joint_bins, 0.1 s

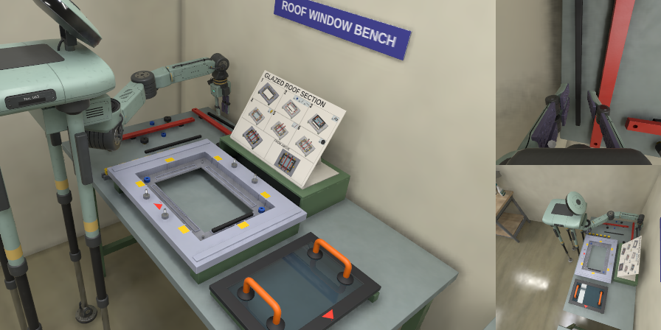R joints -45 96 85 54 -90 -91 76, 892 206 65, 13 1 -99, -99 -7 -13, 32. Torso joints 601. Base. Camera -259 -1284 953, 57 63 -53, 77 -63 8

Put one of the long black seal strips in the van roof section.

129 125 129 127 130 130 129 67 128 128 128 128
